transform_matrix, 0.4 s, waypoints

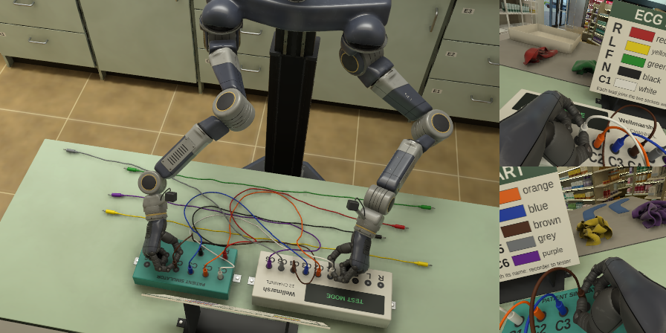R 719 -210 73, 31 66 -68, 91 -42 1, 1, tips 17 35 106, 19 57 108, 6 46 62, -10 43 55, -22 42 51. L 670 206 88, 32 -67 -66, -91 -42 -1, 1, tips 17 -35 107, 18 -57 108, 7 -45 63, -10 -43 56, -22 -42 51. Base. Camera 1362 103 1427, -60 -10 -80, -18 98 1
right matrix: 0.278 0.908 0.312 0.719 0.620 -0.418 0.664 -0.210 0.734 0.009 -0.679 0.073; gripper: 0.001; thumb: 0.017 0.035 0.106; index: 0.019 0.057 0.108; middle: 0.006 0.046 0.062; ring: -0.010 0.043 0.055; little: -0.022 0.042 0.051
left matrix: 0.274 -0.906 0.323 0.670 -0.606 -0.424 -0.673 0.206 0.747 -0.011 -0.665 0.088; gripper: 0.001; thumb: 0.017 -0.035 0.107; index: 0.018 -0.057 0.108; middle: 0.007 -0.045 0.063; ring: -0.010 -0.043 0.056; little: -0.022 -0.042 0.051
base: 0.000 0.000 0.000

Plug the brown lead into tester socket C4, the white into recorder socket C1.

right matrix: 0.281 0.908 0.311 0.720 0.622 -0.419 0.662 -0.210 0.731 0.007 -0.682 0.066; gripper: 0.000; thumb: 0.019 0.044 0.102; index: 0.020 0.048 0.103; middle: 0.007 0.045 0.063; ring: -0.010 0.044 0.055; little: -0.021 0.041 0.051
left matrix: 0.273 -0.906 0.324 0.670 -0.605 -0.424 -0.674 0.207 0.748 -0.011 -0.664 0.082; gripper: 0.000; thumb: 0.018 -0.044 0.101; index: 0.020 -0.048 0.103; ring: -0.010 -0.044 0.056; little: -0.021 -0.042 0.050
